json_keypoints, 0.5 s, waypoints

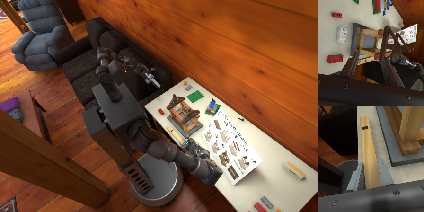R 321 -112 778, -7 82 -57, 100 9 0, 28. L 405 313 1000, 28 -77 -57, -3 -60 80, 49. Base. Camera 36 -739 2105, 19 61 -77, 85 -50 -19
{"right": {"points": [330.3, -210.0, 846.6, 297.7, -113.9, 778.2, 345.1, -109.6, 778.3]}, "left": {"points": [371.4, 405.6, 1069.0, 404.1, 292.4, 1027.6, 406.5, 333.9, 973.0]}, "base": [0.0, 0.0, 0.000]}

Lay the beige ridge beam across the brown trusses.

{"right": {"points": [330.2, -208.8, 894.5, 311.4, -111.7, 825.8, 331.3, -109.8, 825.8]}, "base": [0.1, 0.0, 0.000]}
